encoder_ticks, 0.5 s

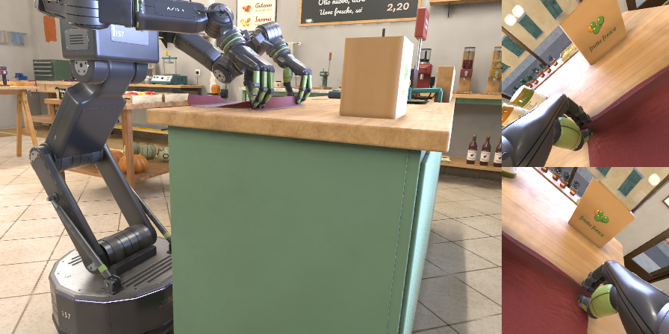R joints 77 26 -82 76 47 -65 57, 644 -114 898, 2 1 -100, 100 0 2, 0, tips 16 39 123, 21 54 125, 4 54 124, -12 49 122, -27 51 110. L joints 53 13 -37 75 19 -80 31, 649 121 898, 2 0 -100, -100 0 -2, 0, tips 15 -39 124, 22 -53 126, 4 -52 125, -12 -47 122, -27 -49 110. Torso joints 410. Camera 1068 -929 948, -46 86 -23, 88 48 2
2921,2343,1111,2913,2583,1312,2698,0,16,39,123,21,54,125,4,54,124,-12,49,122,-27,51,110,2657,2193,1622,2896,2267,1138,2405,0,15,-39,124,22,-53,126,4,-52,125,-12,-47,122,-27,-49,110,410

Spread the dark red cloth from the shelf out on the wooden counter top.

2932,2279,1125,2764,2631,1342,2607,0,17,46,121,21,50,123,4,51,124,-12,49,122,-27,52,110,2716,2154,1626,2752,2281,1188,2363,0,16,-48,120,21,-47,123,5,-50,124,-13,-47,122,-27,-49,110,410
